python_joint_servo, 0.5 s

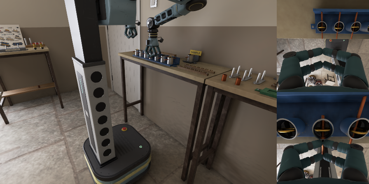R joints 83 14 -110 107 -103 71 6, 338 15 852, -1 0 -100, 0 -100 0, 0, tips 19 -8 109, 19 8 109, -19 8 109, -19 -8 108. L joints 93 82 -101 139 -96 84 -33, 325 266 960, 0 0 -100, 0 -100 0, 0, tips 19 6 109, 19 -7 109, -19 -7 108, -19 6 108. Torso joints 729. Base. Camera -314 -755 1063, 51 74 -43, 82 -57 -1
right.servo_j([1.453, 0.240, -1.918, 1.859, -1.794, 1.243, 0.109])
right.gripper.move(0.000)
right.move_thumb(0.019, -0.008, 0.109)
right.move_index(0.019, 0.008, 0.109)
right.move_middle(-0.019, 0.008, 0.109)
right.move_ring(-0.019, -0.008, 0.108)
left.servo_j([1.621, 1.433, -1.765, 2.429, -1.678, 1.471, -0.573])
left.gripper.move(0.000)
left.move_thumb(0.019, 0.006, 0.109)
left.move_index(0.019, -0.007, 0.109)
left.move_middle(-0.019, -0.007, 0.108)
left.move_ring(-0.019, 0.006, 0.108)
torso.move(0.729)
base.move(0.000, 0.000, 0.000)

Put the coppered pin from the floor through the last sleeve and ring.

right.servo_j([1.454, 0.242, -1.918, 1.868, -1.796, 1.244, 0.115])
right.gripper.move(0.011)
right.move_thumb(0.019, -0.014, 0.109)
right.move_index(0.019, 0.013, 0.109)
right.move_middle(-0.019, 0.013, 0.109)
right.move_ring(-0.019, -0.013, 0.108)
left.move_thumb(0.019, 0.005, 0.108)
left.move_index(0.019, -0.006, 0.107)
left.move_middle(-0.019, -0.005, 0.107)
left.move_ring(-0.019, 0.005, 0.107)
